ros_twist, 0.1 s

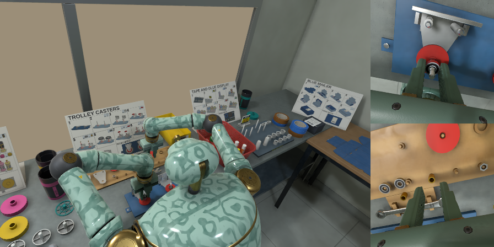R 588 -83 80, 1 0 -100, -1 -100 0, 24. L 394 48 55, -1 1 -100, -1 -100 -1, 21. Base. Camera -184 315 926, 64 -50 -58, -55 -83 10

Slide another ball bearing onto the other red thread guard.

right_twist: {linear: {x: 0.000, y: 0.000, z: 0.000}, angular: {x: 0.00, y: 0.00, z: 0.00}}
right_gripper: {position: 0.024}
left_twist: {linear: {x: -0.003, y: 0.002, z: -0.024}, angular: {x: 0.00, y: 0.00, z: 0.00}}
left_gripper: {position: 0.000}
cmd_vel: {linear: {x: 0.000, y: 0.000}, angular: {z: 0.00}}
